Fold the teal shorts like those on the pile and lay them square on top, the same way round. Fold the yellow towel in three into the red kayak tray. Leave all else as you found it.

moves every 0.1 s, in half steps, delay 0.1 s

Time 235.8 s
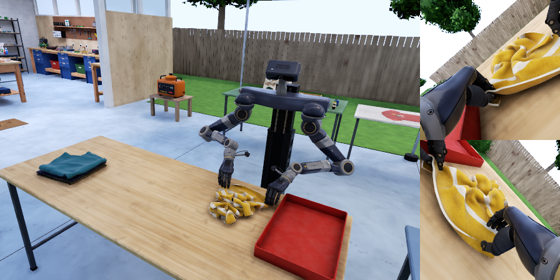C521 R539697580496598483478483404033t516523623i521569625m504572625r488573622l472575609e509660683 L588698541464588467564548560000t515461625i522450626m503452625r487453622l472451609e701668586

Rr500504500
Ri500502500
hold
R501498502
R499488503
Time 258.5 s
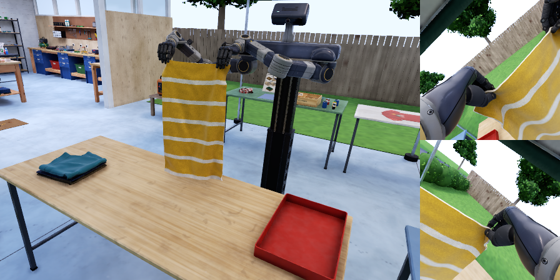C521 R453535613494584446489445417000t519548621i520559625m504545624r488547622l472549609e503552703 L519537596467584457552554567000t515460625i522450626m503452625r487453622l472451609e590531572

hold
hold
hold
hold
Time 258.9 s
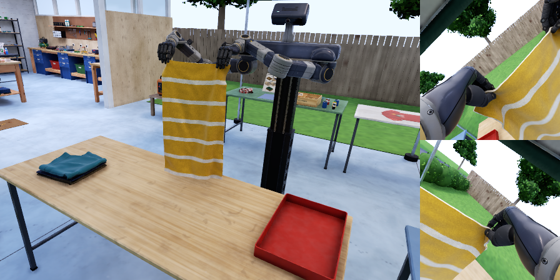C521 R453535613494584446489445417000t519548621i520559625m504545624r488547622l472549609e503552703 L519537596467584457552554567000t515460625i522450626m503452625r487453622l472451609e590531572

hold
hold
hold
hold
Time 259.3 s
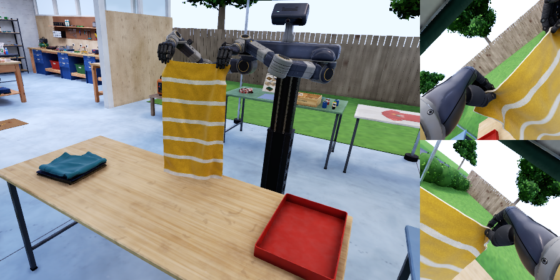C521 R453535613494584446489445417000t519548621i520559625m504545624r488547622l472549609e503552703 L519537596467584457552554567000t515460625i522450626m503452625r487453622l472451609e590531572

hold
hold
hold
hold
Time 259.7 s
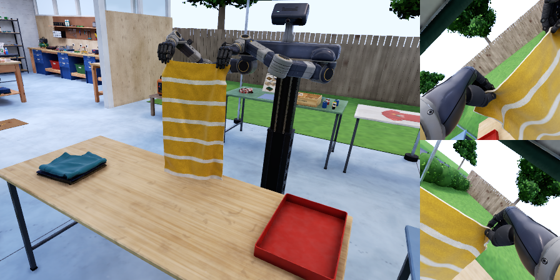C521 R453535613494584446489445417000t519548621i520559625m504545624r488547622l472549609e503552703 L519537596467584457552554567000t515460625i522450626m503452625r487453622l472451609e590531572

hold
hold
hold
hold
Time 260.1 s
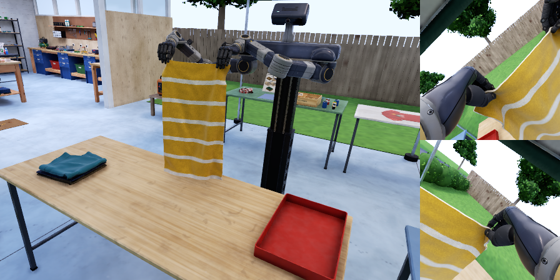C521 R453535613494584446489445417000t519548621i520559625m504545624r488547622l472549609e503552703 L519537596467584457552554567000t515460625i522450626m503452625r487453622l472451609e590531572

hold
hold
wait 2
B500499503
B499496509
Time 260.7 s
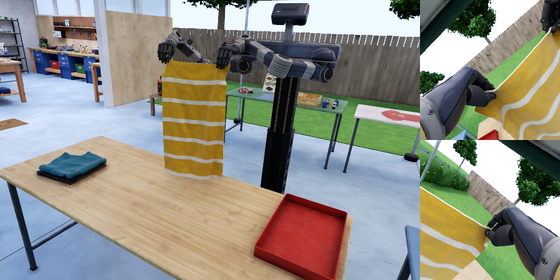C521 R453535613494584446490445417000t519548621i520559625m504545624r488547622l472549609e503552703 L519537596467584457552554567000t515460625i522450626m503452625r487453622l472451609e590531572

B497492516
B496488524
B496484532
B495480539
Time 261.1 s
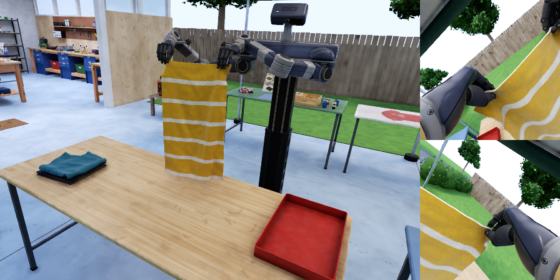C521 R453535606497584446495445416000t519548621i520559625m504545624r488547622l472549609e498552700 L520537593470584455547554570000t515460625i522450626m503452625r487453622l472451609e591531573

B494477546
B494474553
B493472558
B492469563
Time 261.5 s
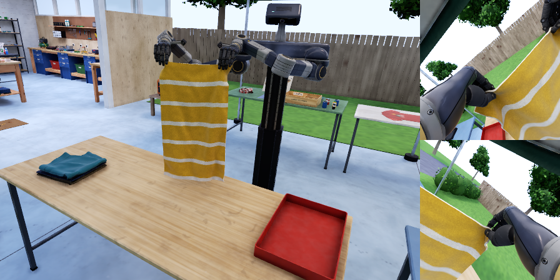C521 R453535589505584446507445417000t519548621i520559625m504545624r488547622l472549609e485552690 L521537586477584451537554576000t515460624i522450626m503452625r487453622l472451609e595531577

B492466568
B492464573
B492463576
B492462578
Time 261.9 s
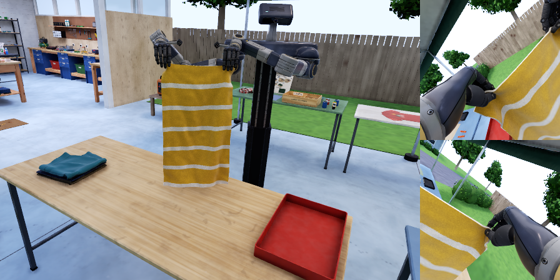C521 R459535565517584448525445420000t519548621i520559625m504545624r488547622l472549609e469552671 L526537577488584447520554582000t515460624i522450626m503452625r487453622l472451609e600531584

B491460580
B491460581
B491460582
Rt503532479 B491460581
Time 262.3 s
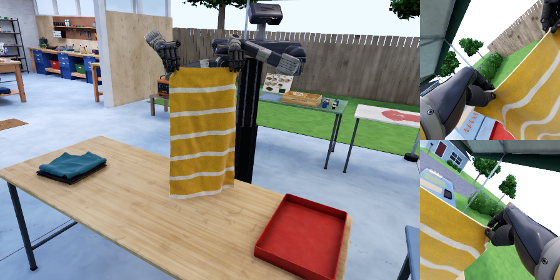C521 R471535540529584454544445428000t519549621i520560625m504545624r488547622l472549609e456552645 L534537568501584446499554584000t515460624i522450626m503452625r487453622l472451609e604531592

B491461580
B492462577
B492463575
B492464572
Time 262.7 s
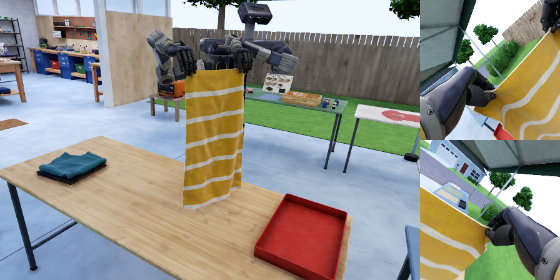C521 R490535519539584462560445441000t519549621i520560625m504545624r488547622l472549609e449552617 L544537561514584448478554581000t514460624i522450626m503452625r487453622l472451609e606531602

B492467567
B492470562
B493472557
B494475551
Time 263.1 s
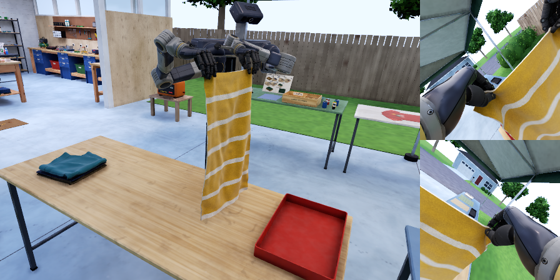C521 R508535505546584471570445454000t519549621i520560625m504545624r488547622l472549609e449552592 L553537557524584452462554575000t514460624i522450626m503452625r487453622l472451609e605531610

B495478544
B495482537
B496485531
B497489523
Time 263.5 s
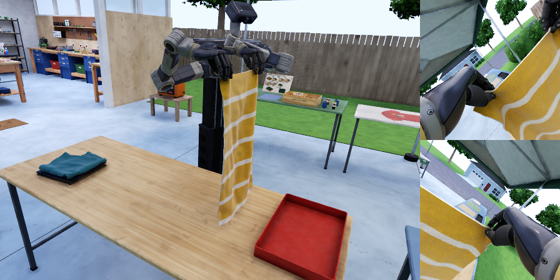C521 R522535498550584477576445464000t519549621i520560625m504544624r488547622l472549609e451552576 L559537556530584455453554570000t514460624i522450625m503452625r487453622l472451609e604531615

B498493515
B499497507
hold
hold
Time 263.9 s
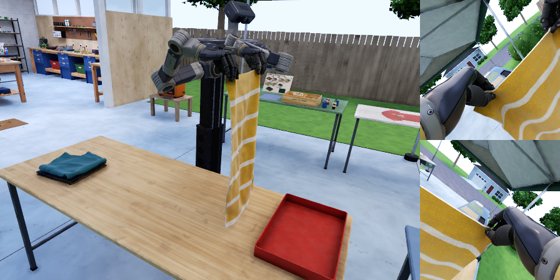C521 R526535497550584479577445467000t519550621i520560625m504544624r488547622l472549609e453552570 L561537556532584457450554568000t514460624i522450625m503452625r487453622l472451609e603531617

hold
hold
hold
hold
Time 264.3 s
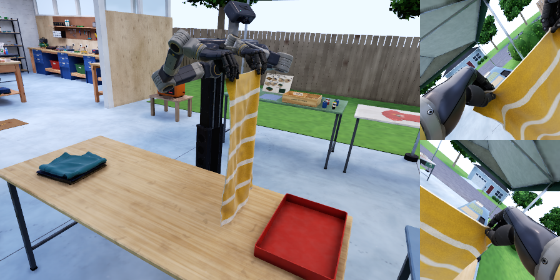C521 R526535497550584479577445467000t519550621i520560625m504544624r488547622l472549609e453552570 L561537556532584457450554568000t514460624i522450625m503451625r487453622l472451609e603531617

hold
hold
hold
hold
